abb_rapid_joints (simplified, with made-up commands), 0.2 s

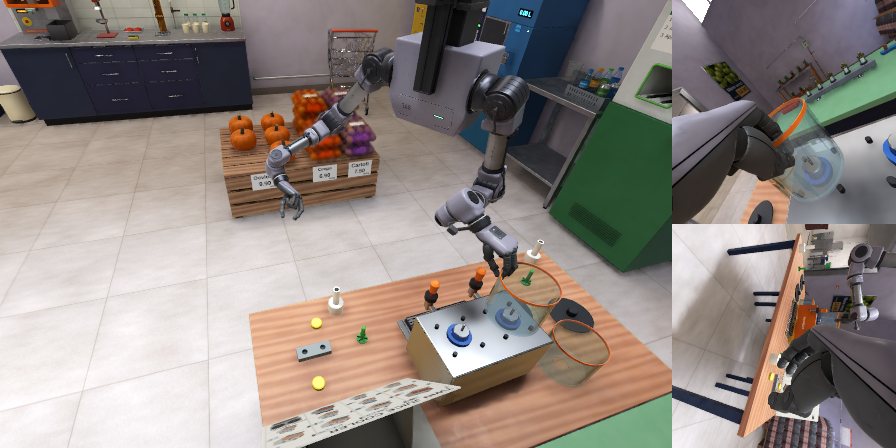R joints -6 38 85 99 -74 -156, 399 -341 171, 67 38 -64, -50 87 0, 36, tips 15 21 125, 23 72 125, 5 72 126, -11 40 66, -27 38 59. L joints -20 4 123 -56 -92 75, 286 438 334, 5 40 -92, -14 -91 -40, 0, tips 16 -40 124, 21 -54 125, 5 -52 125, -12 -43 56, -28 -40 50. Torso joints 607. Base. Camera 1088 511 1038, -58 -50 -64, -67 74 3
T_ROB_R: MoveAbsJ [-6.0,38.2,85.1,99.2,-74.3,-156.0], v10, fine, tool0;
T_ROB_R: g_MoveTo 36.2;
T_ROB_R: Set_thumb [14.9,21.2,124.5];
T_ROB_R: Set_index [22.7,72.2,125.5];
T_ROB_R: Set_middle [5.0,72.5,125.6];
T_ROB_R: Set_ring [-11.3,40.1,65.8];
T_ROB_R: Set_little [-27.1,37.8,59.1];
T_ROB_L: MoveAbsJ [-19.9,4.1,123.4,-56.1,-91.6,75.0], v10, fine, tool0;
T_ROB_L: g_MoveTo 0.0;
T_ROB_L: Set_thumb [16.0,-39.9,123.6];
T_ROB_L: Set_index [21.0,-53.7,124.8];
T_ROB_L: Set_middle [5.0,-52.1,125.2];
T_ROB_L: Set_ring [-11.8,-43.3,55.8];
T_ROB_L: Set_little [-27.8,-40.4,50.4];
Set_torso [607.5];
Set_base [0.0,0.0,0.0];

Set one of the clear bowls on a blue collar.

T_ROB_R: g_MoveTo 36.1;
T_ROB_R: Set_thumb [15.0,20.7,124.5];
T_ROB_R: Set_index [22.9,72.7,126.0];
T_ROB_R: Set_ring [-11.4,40.4,66.0];
T_ROB_R: Set_little [-27.4,37.8,58.8];
T_ROB_L: MoveAbsJ [-20.3,3.9,122.4,-56.7,-90.7,76.1], v30, fine, tool0;
T_ROB_L: Set_thumb [23.0,-77.1,102.4];
T_ROB_L: Set_index [19.0,-33.1,114.2];
T_ROB_L: Set_middle [5.0,-30.7,110.5];
T_ROB_L: Set_ring [-11.7,-43.4,55.8];
T_ROB_L: Set_little [-27.6,-40.5,50.4];
